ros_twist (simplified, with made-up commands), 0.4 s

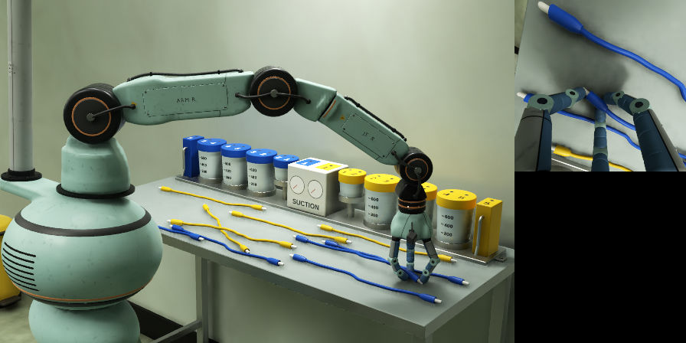R 442 -519 16, 0 -5 -100, 1 100 -5, 25, tips 0 -33 146, 13 7 147, -12 7 147. Base. Camera -929 -1235 676, 73 63 -27, 65 -76 0

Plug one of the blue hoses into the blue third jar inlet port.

twist: {linear: {x: 0.000, y: 0.000, z: 0.000}, angular: {x: 0.00, y: 0.00, z: 0.00}}
gripper: {position: 0.010}
thumb: {thumb_x: 0.000, thumb_y: 0.000, thumb_z: 0.000}
index: {index_x: -0.007, index_y: 0.001, index_z: -0.001}
middle: {middle_x: 0.003, middle_y: -0.004, middle_z: -0.005}
cmd_vel: {linear: {x: 0.000, y: 0.000}, angular: {z: 0.000}}
